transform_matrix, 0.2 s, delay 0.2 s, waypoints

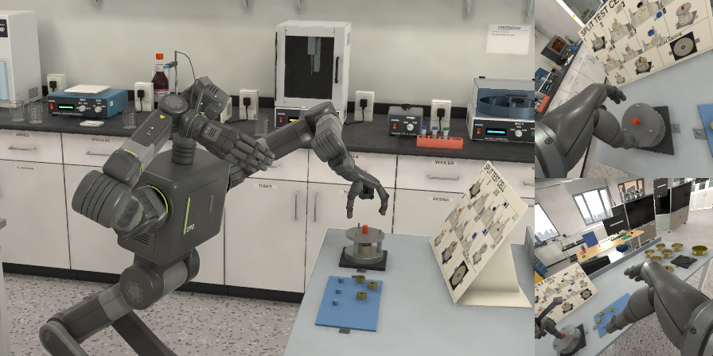R 369 -140 372, 52 63 -58, 82 -56 13, 96, tips 15 -12 123, 21 106 124, 4 106 125, -13 107 122, -28 104 102. L 510 218 146, 3 3 -100, -72 -70 -4, 79, tips 15 0 124, 24 -93 125, 6 -95 125, -10 -40 66, -21 -39 59. Base. Camera 1179 -1576 819, -46 84 -29, 88 48 1
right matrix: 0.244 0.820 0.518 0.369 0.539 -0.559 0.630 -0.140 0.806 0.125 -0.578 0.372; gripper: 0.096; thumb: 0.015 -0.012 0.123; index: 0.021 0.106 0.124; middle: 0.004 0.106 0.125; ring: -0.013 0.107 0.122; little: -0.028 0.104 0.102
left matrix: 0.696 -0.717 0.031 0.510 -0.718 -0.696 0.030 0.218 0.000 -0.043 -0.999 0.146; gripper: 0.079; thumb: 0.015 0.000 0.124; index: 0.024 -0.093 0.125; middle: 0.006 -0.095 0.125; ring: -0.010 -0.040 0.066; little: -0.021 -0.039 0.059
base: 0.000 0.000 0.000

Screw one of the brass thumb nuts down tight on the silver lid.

right matrix: 0.243 0.820 0.518 0.369 0.539 -0.558 0.630 -0.139 0.806 0.126 -0.578 0.373
left matrix: 0.630 -0.776 0.033 0.534 -0.777 -0.629 0.027 0.173 0.000 -0.043 -0.999 0.140; gripper: 0.043; thumb: 0.015 -0.020 0.124; index: 0.024 -0.075 0.126; middle: 0.006 -0.076 0.125
